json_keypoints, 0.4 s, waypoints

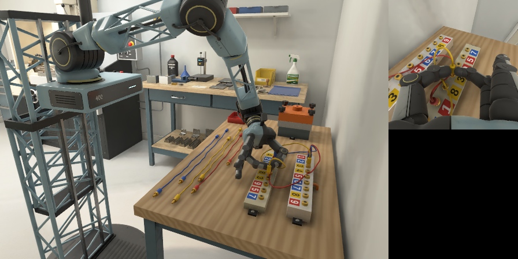R 742 24 945, 36 -81 -47, -92 -38 -5, 4, tips 0 -16 159, 30 103 174, 0 12 162, -30 94 176. Base. Camera 775 -762 1350, -32 88 -35, 94 34 0
{"arm": {"points": [699.3, 120.9, 1000.8, 753.5, 28.5, 945.6, 731.0, 19.2, 944.3], "thumb": [0.0, -16.1, 159.3], "index": [30.3, 102.8, 173.6], "middle": [0.0, 11.5, 161.6], "ring": [-30.3, 94.2, 176.2]}, "base": [0.0, 0.0, 0.000]}

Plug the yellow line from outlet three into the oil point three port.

{"arm": {"points": [699.3, 117.8, 1021.6, 751.6, 24.5, 966.3, 733.1, 16.9, 965.2], "thumb": [0.0, -4.7, 151.9], "index": [30.3, 105.8, 171.6], "middle": [0.0, -7.6, 150.1], "ring": [-30.3, 89.7, 178.2]}}
